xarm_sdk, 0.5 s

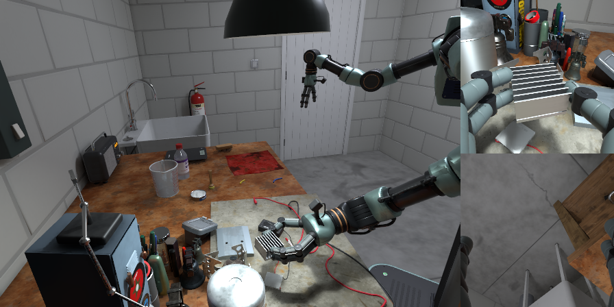R 657 -237 1092, 0 0 -100, 0 100 0, 126, tips 0 -75 146, 12 74 147, -12 74 147. L 362 710 966, 66 72 -20, 74 -67 3, 47, tips 0 33 146, 12 -32 146, -12 -30 147. Camera 124 1151 1410, 57 -72 -39, -80 -60 -6
right.set_servo_cartesian([656.6, -236.6, 1092.1, -179.9, -0.1, 180.0])
right.set_gripper_position(850)
right.move_thumb(0.0, -74.9, 145.6)
right.move_index(11.5, 73.6, 146.7)
right.move_middle(-11.5, 73.6, 146.7)
left.set_servo_cartesian([361.6, 710.5, 966.1, 172.0, -78.4, 55.8])
left.set_gripper_position(318)
left.move_thumb(0.0, 33.2, 145.5)
left.move_index(11.5, -31.9, 146.5)
left.move_middle(-11.5, -30.4, 146.5)

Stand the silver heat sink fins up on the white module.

right.set_servo_cartesian([656.7, -236.7, 1092.0, -179.9, -0.1, 180.0])
left.set_servo_cartesian([343.5, 722.5, 906.8, 179.7, -73.2, 51.9])
left.set_gripper_position(220)
left.move_thumb(0.0, 20.2, 142.6)
left.move_index(11.5, -21.0, 144.4)
left.move_middle(-11.5, -19.5, 144.6)
